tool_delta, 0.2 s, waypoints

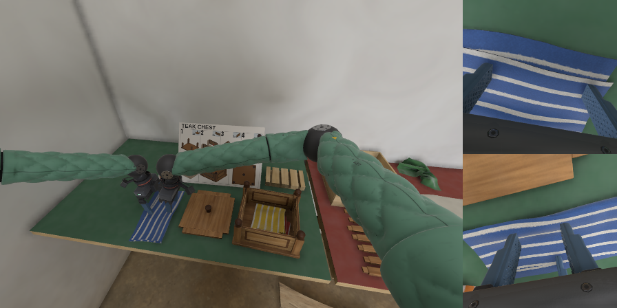R -240 644 511, -14 99 2, -16 0 -99, 47. L -336 698 571, 17 98 -3, 16 0 99, 105. Camera 717, 0 60 80, 100 0 0

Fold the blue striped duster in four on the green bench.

R500500500 L501500505500500500500
